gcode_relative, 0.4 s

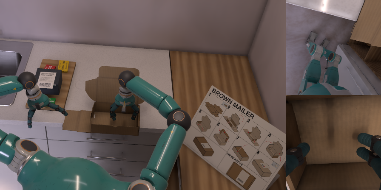R 527 6 962, 0 0 -100, -32 95 0, 69, tips 0 -44 146, 12 43 147, -12 43 147. L 355 301 983, 10 -25 -96, 52 -81 26, 126, tips 0 82 141, 12 -81 143, -12 -81 143. Base. Camera -598 -361 2246, 70 18 -69, 33 -94 9

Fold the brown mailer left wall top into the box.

T1 G91 G1 X-0.5 Y0.8 Z-34.0 A0.0 B0.0 C0.0 S69.6
T2 G91 G1 X-18.0 Y33.9 Z-21.5 A-0.3 B0.0 C-1.1 S126.1
